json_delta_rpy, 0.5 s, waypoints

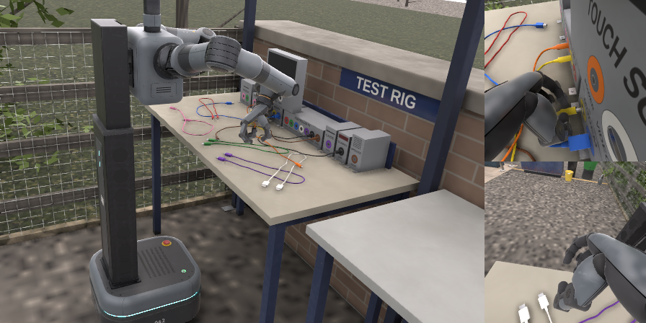R 280 -438 991, 4 -47 -88, -97 18 -14, 18, tips 17 22 108, 26 70 109, 6 44 75, -13 40 67. L 666 107 861, 48 -17 -86, 21 -93 31, 0, tips 16 -36 108, 25 -56 110, 6 -45 63, -14 -43 56. Base. Camera -474 -1673 1568, 45 79 -41, 88 -47 7

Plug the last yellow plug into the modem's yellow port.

{"right": {"position": {"x": -0.2, "y": -1.0, "z": 0.1}, "thumb": {"thumb_x": 0.1, "thumb_y": -0.1, "thumb_z": 0.8}, "index": {"index_x": 0.3, "index_y": 0.0, "index_z": 0.0}, "middle": {"middle_x": 0.0, "middle_y": 0.0, "middle_z": 0.1}, "ring": {"ring_x": 0.0, "ring_y": 0.0, "ring_z": -0.1}}, "left": {"position": {"x": 4.5, "y": -0.1, "z": 0.0}, "rotation": {"roll": 0.2, "pitch": 0.4, "yaw": 0.3}, "thumb": {"thumb_x": 4.1, "thumb_y": -10.4, "thumb_z": -4.9}, "index": {"index_x": -1.0, "index_y": 12.2, "index_z": -7.9}, "middle": {"middle_x": 0.0, "middle_y": 0.0, "middle_z": -0.1}, "ring": {"ring_x": 0.2, "ring_y": 0.4, "ring_z": 0.4}}}
